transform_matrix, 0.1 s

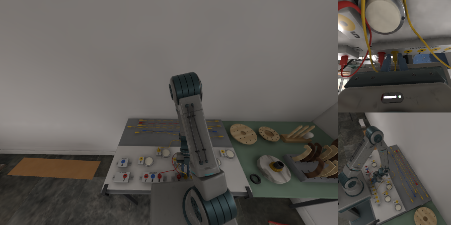R 226 31 63, -67 6 -74, -8 -100 -1, 20. Base. Camera 5 144 784, 72 -5 -69, -7 -100 0
matrix: 0.741 -0.082 -0.666 0.226 -0.057 -0.997 0.059 0.031 -0.669 -0.006 -0.744 0.063; gripper: 0.020
base: 0.000 0.000 0.000

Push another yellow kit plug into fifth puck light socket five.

matrix: 0.740 -0.084 -0.667 0.229 -0.058 -0.996 0.061 0.030 -0.670 -0.007 -0.743 0.064
